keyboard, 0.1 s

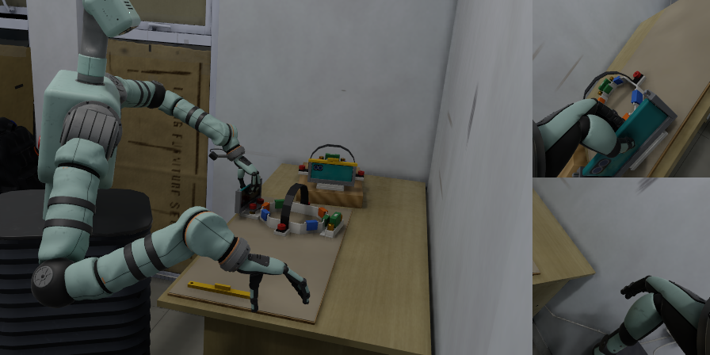R 58 528 900, 31 95 -1, 95 -31 -3, 81, tips 12 -8 103, 17 87 105, 4 88 106. L -23 597 1715, 3 100 4, -91 2 41, 7, tips 13 -28 104, 18 -47 106, 3 -48 105. Base. Camera 685, 2 30 95, 100 -6 0

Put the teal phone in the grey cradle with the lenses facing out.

L> r2 z3 thumb 0 1 0 index 0 -1 0 middle 0 -1 0
